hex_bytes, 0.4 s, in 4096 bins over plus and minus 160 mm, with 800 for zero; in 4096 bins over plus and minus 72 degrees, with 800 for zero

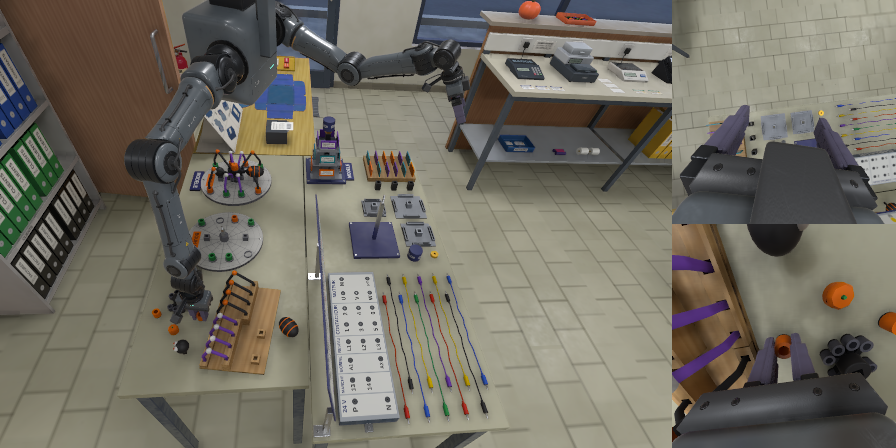R -354 1101 585, 0 100 0, -100 0 7, 22. L 491 612 1147, 50 87 -6, -21 5 -98, 94. Base. Camera 1133, 6 73 68, 100 -8 0

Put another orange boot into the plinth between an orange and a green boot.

4709636CC800800800FFF800800800800800800000800800800
